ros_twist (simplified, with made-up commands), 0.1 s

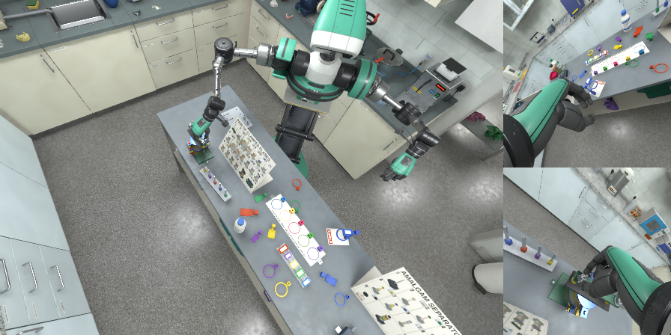R 493 -485 199, 0 2 -100, 79 -62 -1, 5, tips 14 33 124, 16 62 125, 6 44 75, -10 40 66, -21 39 60. L 468 402 321, 0 0 -100, -92 39 0, 18, tips 15 -31 124, 23 -64 125, 6 -63 125, -10 -40 66, -22 -39 59. Base. Camera 1100 -163 1214, -46 -3 -88, -26 96 10

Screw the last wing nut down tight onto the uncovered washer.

right_twist: {linear: {x: 0.000, y: 0.000, z: 0.000}, angular: {x: 0.02, y: 0.00, z: -1.85}}
right_gripper: {position: 0.002}
right_thumb: {thumb_x: -0.010, thumb_y: 0.024, thumb_z: -0.005}
right_index: {index_x: 0.007, index_y: -0.020, index_z: -0.004}
right_middle: {middle_x: 0.000, middle_y: 0.000, middle_z: 0.000}
right_ring: {ring_x: 0.000, ring_y: 0.000, ring_z: 0.000}
right_little: {little_x: -0.002, little_y: 0.000, little_z: -0.011}
left_twist: {linear: {x: 0.000, y: 0.000, z: 0.000}, angular: {x: 0.00, y: 0.00, z: 0.00}}
left_gripper: {position: 0.018}
left_thumb: {thumb_x: 0.000, thumb_y: 0.000, thumb_z: 0.000}
left_index: {index_x: 0.000, index_y: 0.000, index_z: 0.000}
left_middle: {middle_x: 0.000, middle_y: 0.000, middle_z: 0.000}
left_ring: {ring_x: 0.000, ring_y: 0.000, ring_z: 0.000}
left_little: {little_x: 0.000, little_y: 0.000, little_z: 0.000}
cmd_vel: {linear: {x: 0.000, y: 0.000}, angular: {z: 0.00}}
